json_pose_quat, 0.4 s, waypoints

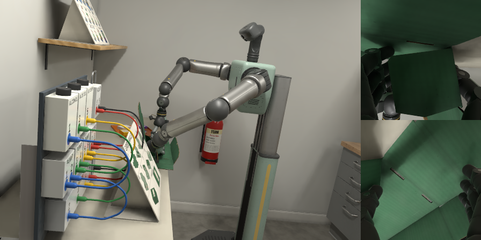R 516 -127 895, 0 0 -100, -62 -78 -1, 116, tips 0 -68 145, 23 66 147, 0 66 147, -23 66 146. L 555 84 885, 15 -83 -54, 98 19 -2, 74, tips 0 47 145, 23 -45 146, 0 -45 147, -23 -45 147. Base. Camera 579 1816 1451, -9 -97 -21, -99 6 13
{"right": {"position": [0.516, -0.127, 0.895], "rotation": [0.003, -0.944, 0.331, 0.000], "gripper": 0.116, "thumb": [0.000, -0.068, 0.145], "index": [0.023, 0.066, 0.147], "middle": [0.000, 0.066, 0.147], "ring": [-0.023, 0.066, 0.146]}, "left": {"position": [0.555, 0.084, 0.885], "rotation": [0.364, 0.555, 0.681, -0.310], "gripper": 0.074, "thumb": [0.000, 0.047, 0.145], "index": [0.023, -0.045, 0.146], "middle": [0.000, -0.045, 0.147], "ring": [-0.023, -0.045, 0.147]}, "base": [0.000, 0.000, 0.000]}

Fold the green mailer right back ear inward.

{"right": {"position": [0.517, -0.127, 0.895], "rotation": [0.003, -0.944, 0.331, -0.001], "gripper": 0.117, "thumb": [0.000, -0.069, 0.145], "ring": [-0.023, 0.067, 0.146]}, "left": {"position": [0.552, 0.088, 0.873], "rotation": [0.366, 0.562, 0.680, -0.297], "gripper": 0.073, "thumb": [0.000, 0.046, 0.145], "index": [0.023, -0.043, 0.148]}}
